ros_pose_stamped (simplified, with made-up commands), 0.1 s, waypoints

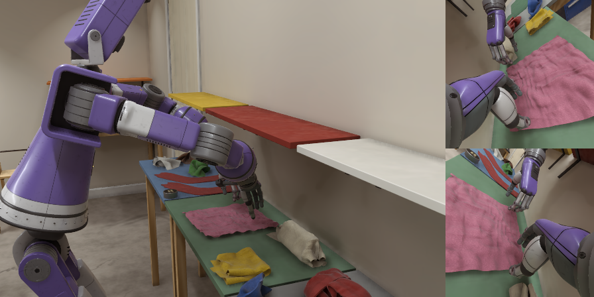R 559 23 71, 23 -1 -97, 45 89 9, 52, tips 15 13 125, 21 80 125, 4 80 125, -13 81 122. L 544 217 69, 10 14 -99, -31 94 10, 52, tips 15 -13 124, 21 -80 125, 4 -80 125, -13 -80 121. Base. Camera 17 -1287 605, 31 93 -22, 95 -32 -2
right_pose: {position: {x: 0.5592, y: 0.0225, z: 0.0705}, orientation: {x: 0.234, y: 0.965, z: 0.021, w: 0.113}}
right_gripper: {position: 0.0522}
right_thumb: {thumb_x: 0.0147, thumb_y: 0.0131, thumb_z: 0.1247}
right_index: {index_x: 0.0211, index_y: 0.0803, index_z: 0.1254}
right_middle: {middle_x: 0.0043, middle_y: 0.0805, middle_z: 0.1252}
right_ring: {ring_x: -0.0127, ring_y: 0.0809, ring_z: 0.1217}
left_pose: {position: {x: 0.5441, y: 0.2169, z: 0.0690}, orientation: {x: -0.156, y: 0.984, z: 0.059, w: 0.062}}
left_gripper: {position: 0.0516}
left_thumb: {thumb_x: 0.0149, thumb_y: -0.0134, thumb_z: 0.1242}
left_index: {index_x: 0.0213, index_y: -0.0799, index_z: 0.1255}
left_middle: {middle_x: 0.0040, middle_y: -0.0801, middle_z: 0.1251}
left_ring: {ring_x: -0.0127, ring_y: -0.0804, ring_z: 0.1214}
base: {forward: 0.0000, left: 0.0000, turn_left: 0.000}

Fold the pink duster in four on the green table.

right_pose: {position: {x: 0.5382, y: 0.0188, z: 0.0713}, orientation: {x: 0.379, y: 0.924, z: 0.010, w: 0.044}}
right_gripper: {position: 0.0526}
right_thumb: {thumb_x: 0.0147, thumb_y: 0.0129, thumb_z: 0.1247}
right_index: {index_x: 0.0210, index_y: 0.0804, index_z: 0.1254}
right_middle: {middle_x: 0.0043, middle_y: 0.0808, middle_z: 0.1251}
right_ring: {ring_x: -0.0127, ring_y: 0.0811, ring_z: 0.1217}
left_pose: {position: {x: 0.5136, y: 0.2137, z: 0.0690}, orientation: {x: -0.295, y: 0.950, z: 0.099, w: -0.015}}
left_gripper: {position: 0.0509}
left_thumb: {thumb_x: 0.0150, thumb_y: -0.0140, thumb_z: 0.1242}
left_index: {index_x: 0.0212, index_y: -0.0795, index_z: 0.1247}
left_middle: {middle_x: 0.0041, middle_y: -0.0795, middle_z: 0.1250}
left_ring: {ring_x: -0.0126, ring_y: -0.0801, ring_z: 0.1214}
base: {forward: 0.0003, left: 0.0000, turn_left: 0.001}
